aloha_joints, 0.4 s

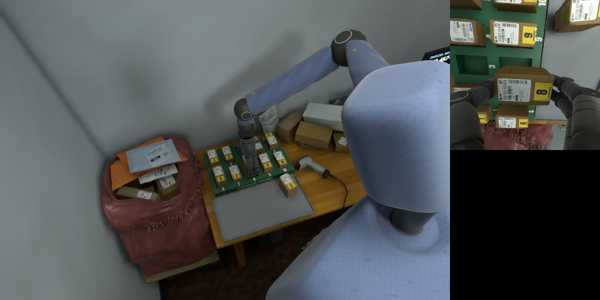R joints 91 28 -121 96 -59 -2 -8, 748 -141 895, -1 0 -100, -97 25 1, 92, tips 0 -61 176, 15 54 178, -15 54 178. Torso joints 881. Base. Camera 11 277 2034, 59 -24 -77, -50 -86 -11
[1.586, 0.486, -2.112, 1.681, -1.038, -0.041, -0.139, 0.61, 0.000, -0.061, 0.176, 0.015, 0.054, 0.178, -0.015, 0.054, 0.178, 0.881, 0.000, 0.000, 0.000]

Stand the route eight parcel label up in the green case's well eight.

[1.551, 0.480, -2.135, 1.595, -0.998, -0.037, -0.206, 0.51, 0.000, -0.040, 0.175, 0.015, 0.037, 0.177, -0.015, 0.037, 0.177, 0.877, 0.000, 0.000, 0.000]
